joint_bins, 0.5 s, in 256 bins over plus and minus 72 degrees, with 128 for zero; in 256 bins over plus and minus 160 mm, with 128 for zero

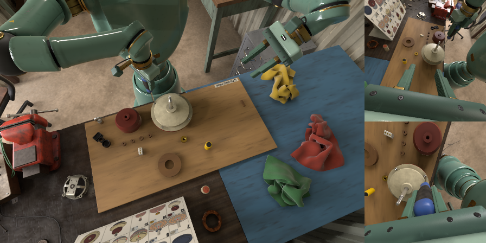R joints 114 26 -100 123 128 -96 8, 362 -67 226, 0 -1 -100, -89 -45 1, 29. L joints 84 57 -51 92 155 -109 -16, 501 237 359, -1 -71 -70, -100 1 0, 45. Torso joints 293. Base. Camera 770 -78 801, -36 13 -93, 34 94 0

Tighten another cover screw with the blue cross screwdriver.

111 128 146 126 131 105 31 44 128 128 128 128 128 128 128 105 128 128 128 128
